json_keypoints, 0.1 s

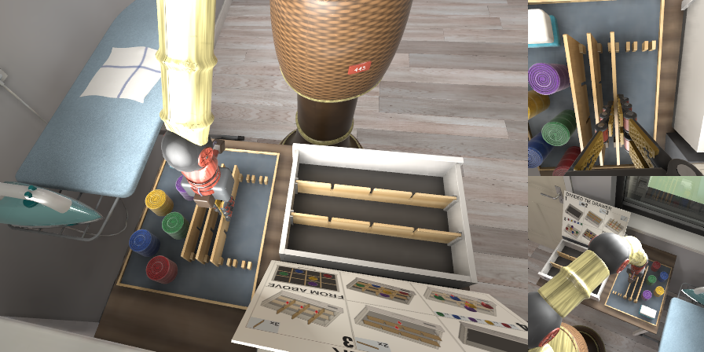R 469 -436 62, 0 0 -100, 39 92 0, 5. Camera 773 -332 728, -49 1 -87, 22 97 -11
{"arm": {"points": [468.6, -435.9, 181.5, 463.7, -447.5, 61.5, 473.5, -424.4, 61.5]}}

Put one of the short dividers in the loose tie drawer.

{"arm": {"points": [468.7, -436.1, 190.3, 464.8, -445.4, 70.4, 472.6, -426.9, 70.3]}}
